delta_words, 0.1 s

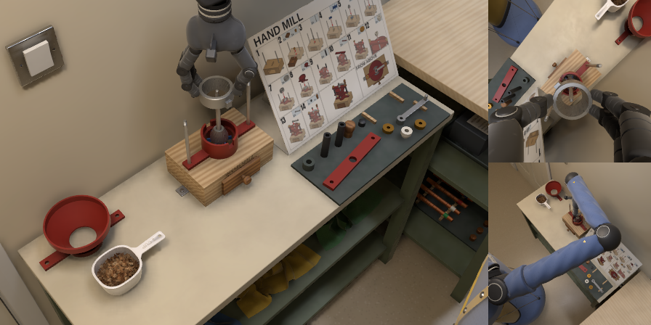R -50 834 879, 0 100 0, -99 0 14, 62, tips 0 -39 178, 15 46 180, -15 45 180. Base. Camera 1095, 0 78 63, 100 0 0

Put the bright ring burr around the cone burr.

R down 53 tipaway 0 close 15t500525493i500481497m500482497 B500500500
